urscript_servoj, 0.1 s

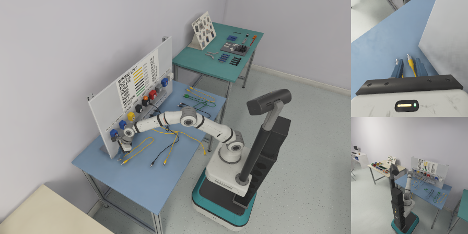R joints -30 48 66 20 43 -41, 695 433 51, 23 41 -88, 86 -51 -1, 33. Torso joints 349. Base. Camera -20 948 1254, 34 -60 -72, -87 -49 0
servoj([-0.5314, 0.8304, 1.1506, 0.3441, 0.7571, -0.7082])
rq_move(178)
set_torso([0.349])
set_base([0.000, 0.000, 0.0000])

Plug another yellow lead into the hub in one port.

servoj([-0.5298, 0.8417, 1.1504, 0.3486, 0.7473, -0.7151])
